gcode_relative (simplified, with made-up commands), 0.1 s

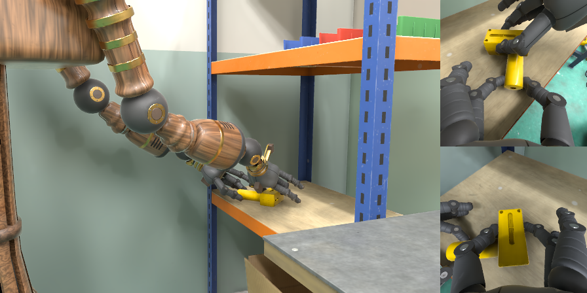R 695 -107 564, 74 27 -62, 37 -93 4, 39, tips 0 -34 144, 23 79 145, 0 23 146, -23 77 145. L 632 -25 547, 38 -72 -58, -90 -42 -8, 24, tips 0 22 144, 23 -77 145, 0 -20 146, -23 -86 141. Camera -233 -970 873, 63 76 -14, 77 -64 0

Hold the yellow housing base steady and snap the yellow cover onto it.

T1 G91 G1 X0.8 Y-0.9 Z2.7 A0.0 B0.0 C0.0 S24.4
T2 G91 G1 X0.9 Y-0.6 Z-0.3 A0.0 B0.0 C0.0 S9.3
